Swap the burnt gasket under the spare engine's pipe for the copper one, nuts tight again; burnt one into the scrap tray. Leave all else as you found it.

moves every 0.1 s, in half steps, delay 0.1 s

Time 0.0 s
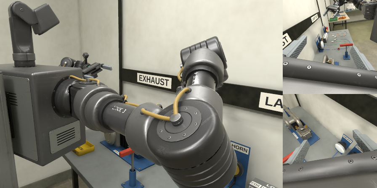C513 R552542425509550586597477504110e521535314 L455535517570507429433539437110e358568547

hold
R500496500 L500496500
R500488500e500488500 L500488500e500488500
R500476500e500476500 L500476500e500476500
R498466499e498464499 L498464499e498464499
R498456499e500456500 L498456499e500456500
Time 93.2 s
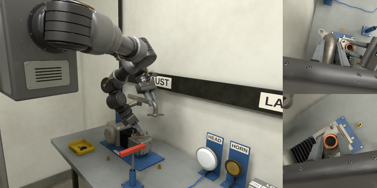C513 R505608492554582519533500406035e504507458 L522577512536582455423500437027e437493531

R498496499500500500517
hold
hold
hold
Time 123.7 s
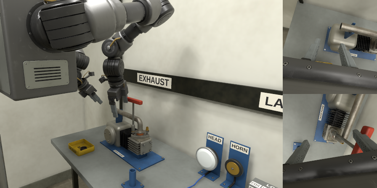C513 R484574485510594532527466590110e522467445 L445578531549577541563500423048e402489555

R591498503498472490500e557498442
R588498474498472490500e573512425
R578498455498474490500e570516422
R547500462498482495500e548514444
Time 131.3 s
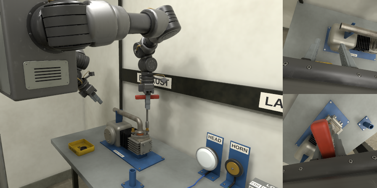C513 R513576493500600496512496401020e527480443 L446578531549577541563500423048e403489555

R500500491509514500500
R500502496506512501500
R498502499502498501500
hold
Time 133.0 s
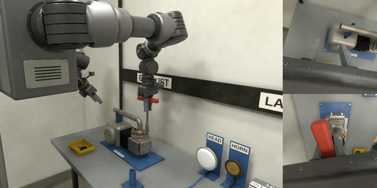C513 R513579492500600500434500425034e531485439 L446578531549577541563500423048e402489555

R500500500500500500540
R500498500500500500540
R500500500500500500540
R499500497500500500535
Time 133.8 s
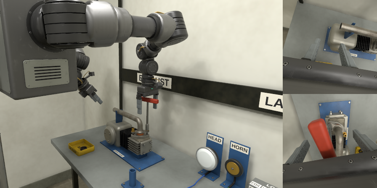C513 R513579492500600500433500425110e531485439 L446578531549577541563500423048e402489555

R492486489518498491500
R503482459524488488500
R518480426526478484500e559474413
R516480409524472483500e559478404
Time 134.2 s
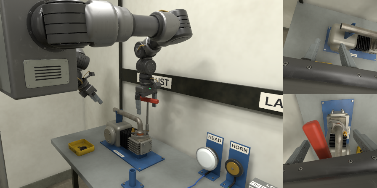C513 R513576488506599512437513423110e539482428 L445578532549577540563500423048e402489555

R497482410522470484500e544484419
R470486428517470484500
R450488449513470484500
R438494481505470487500
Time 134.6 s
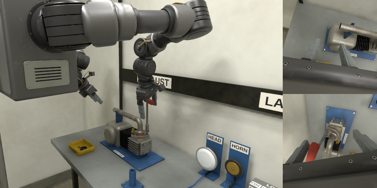C513 R512573472513595529456531416110e545480418 L446578531549577541563501423048e402489555

R437496508499470488500
R449500537496472491500
R469500554496472491500
R501500568496472491500
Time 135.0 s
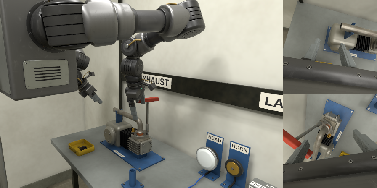C513 R501572474514594532475534409110e539480428 L445578531549577541563500423048e402489555

R526498572496470491500e490498515
R555498563496472491500e503496495
R578498545496472491500e515494476
R593498517497472489500
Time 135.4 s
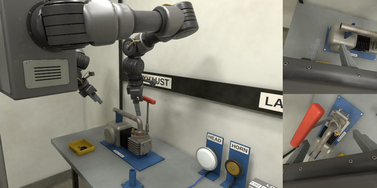C513 R507573487514594531495532405110e539479428 L446578531549577541563500423048e402489555

R595496491497470489500
R581496461497470489500
R565496441497472492500
R535496428496472491500
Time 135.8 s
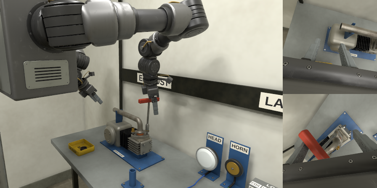C513 R524572484514594531517529406110e546478416 L446578531549577541563500423048e402489555

R509498426496472491500
R479496437496472491500
R458496455496472491500e500488496
R441496483494472490500e485484533
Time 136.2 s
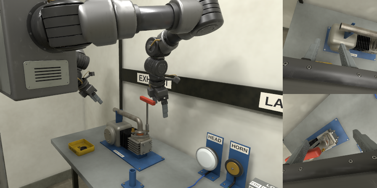C513 R525571471514594532535525410110e549477407 L446578531549577541563500423048e402489555

R435498511494470490500e473482560
R444498543496470491500e468492569
R463494566496470491500e467494568
R490494580496472491500e470498557
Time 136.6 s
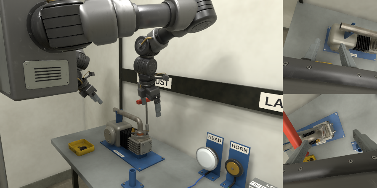C513 R514571475514594531554519418110e544475419 L446578531549577541563500423048e402489555

R516494585497472489500e474498545
R546494576497472489500e486496522
R567494562496472491500
R583494536496472491500
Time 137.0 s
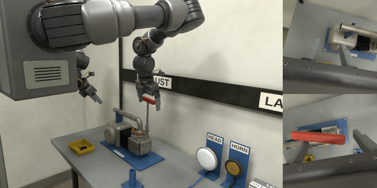C513 R518570490514594531570513429110e540474425 L446578531549577541563500423048e403489555

R587494510498472490500
R581494479498472490500
R565494457498472490500
R536494440496470491500
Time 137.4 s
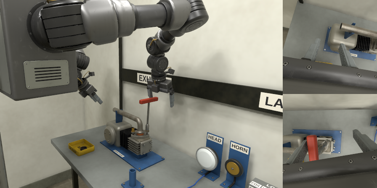C513 R534569491514594531582506444110e544473417 L446578531549577541563500423048e402489555

R508494437496470491500
R478494443494472490500e510480467
R453494460496472491500e497476492
R433496485496472491500e486480522
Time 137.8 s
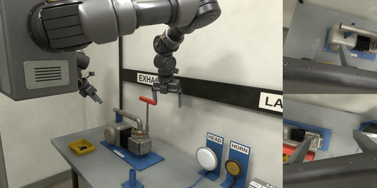C513 R534568480514594531592500461110e547470410 L446578531549577541563500423048e402489555

R428496512496472491500
R431494545494472490500
R446494569494472490500
R471494586496470491500
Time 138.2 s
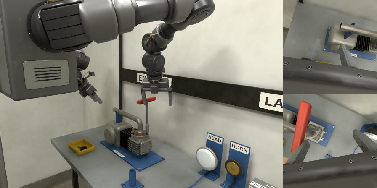C513 R522567483514594531597492479110e541468422 L446578531549577541563500423048e402489555

R497496591496470491500
R528494585497472489500
R550494573498472490500
R570494548497472492500e492498511
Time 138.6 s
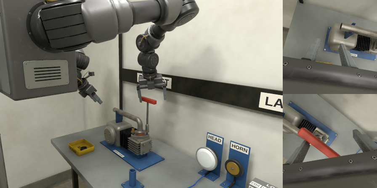C513 R522566500514594531599485499110e535469431 L445578531549577541563500423048e402489555

R577494522496472491500e504496493
R571494490497472489500e522504471
R556496466497472489500e533508454
R531496444497472489500
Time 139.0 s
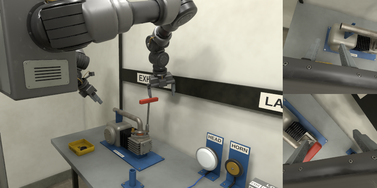C513 R535565503514594531596480519110e538469427 L445578531549577540563500423048e402489555

R504496437496472491500
R471496440496472491500
R444496455496472491500
R423496480496470491500
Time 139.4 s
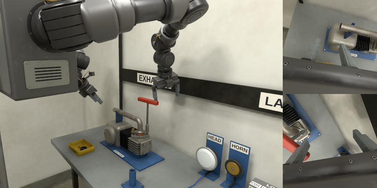C513 R535564492514594531590475536110e541466420 L446578531549577541563500423048e402489555

R414496505496470491500
R414498534494470490500
R428498560494472490500
R449498580496472491500e442496576
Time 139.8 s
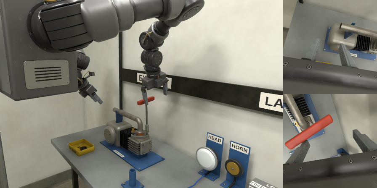C513 R520564494514594531578470554110e534464430 L446578531549577541563500423048e402489555

R471496586497474492500
R490498562498482495500
hold
hold
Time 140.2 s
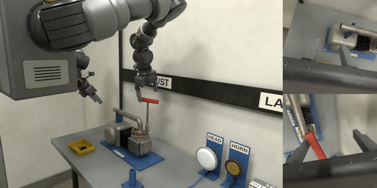C513 R514563507514594531568468567110e527464439 L445578531549577541563500423048e402489555

hold
hold
R499514479487502507500
R497530458473502513470
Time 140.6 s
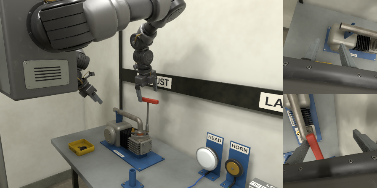C513 R514563507514594531568468566110e527464439 L446578531549577541563500423048e402489555

R494552438462500516500
R494564434462500516460
R494570443468500515460
R495564457477500510464
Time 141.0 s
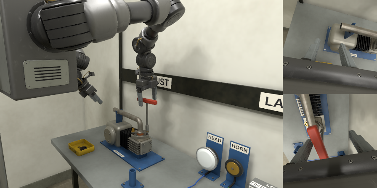C513 R513573496504600508570492571079e527471441 L446578531549577541563500423048e402489555

R496542478487500507500e503540506
hold
R501502498500500500500
R501498498501500498460
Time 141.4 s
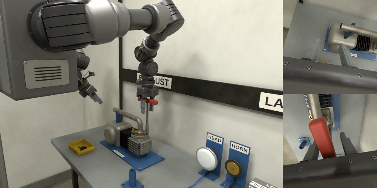C513 R513581492499600500570501571050e527476442 L446578531549577541563500423048e402489555

R501498498500500500460
R500498500500500500464
hold
R500500500500506500500
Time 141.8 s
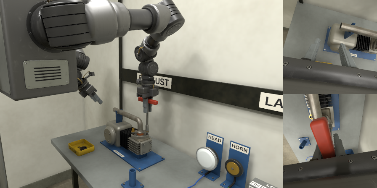C513 R513580492500600500570500571020e527476442 L446578531549577541563500423048e402489555

R500500500500542500500
R500500500500580500500
R500500500500606500500
R500500500500612500500
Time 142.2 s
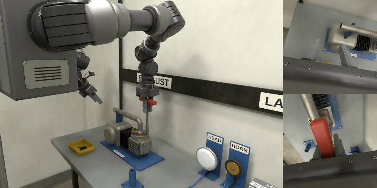C513 R513580492500600500590500544020e529479441 L446578531549577541563500423048e402489555

R500502500500612500500
R500502500500612500500
R500502500500614500500e507520495
R500502500500616500500
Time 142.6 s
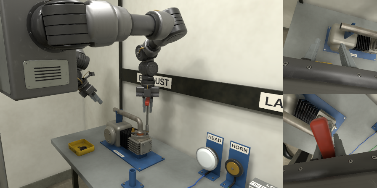C513 R513580492500600500596500473020e531484440 L446578531549577541563500423048e402489555

R500502500500616500500
R500500500500614500500e504512497
R500500500500616500500
R500500500500616500500e500502500
